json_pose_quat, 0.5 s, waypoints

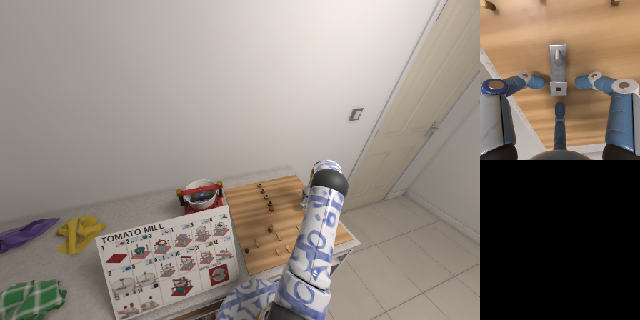R 479 -410 906, 1 2 -100, 65 76 2, 50, tips 0 -33 134, 29 17 135, -29 17 135. Base. Camera 24 125 1621, 78 -24 -57, -30 -96 0
{"arm": {"position": [0.479, -0.410, 0.906], "rotation": [0.001, 0.344, 0.939, 0.010], "gripper": 0.050, "thumb": [0.000, -0.033, 0.134], "index": [0.029, 0.017, 0.135], "middle": [-0.029, 0.017, 0.135]}, "base": [0.000, 0.000, 0.000]}

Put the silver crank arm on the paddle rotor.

{"arm": {"position": [0.481, -0.412, 0.888], "rotation": [0.005, 0.340, 0.940, 0.010], "gripper": 0.045, "thumb": [0.000, -0.031, 0.132], "index": [0.027, 0.015, 0.133], "middle": [-0.027, 0.015, 0.133]}}
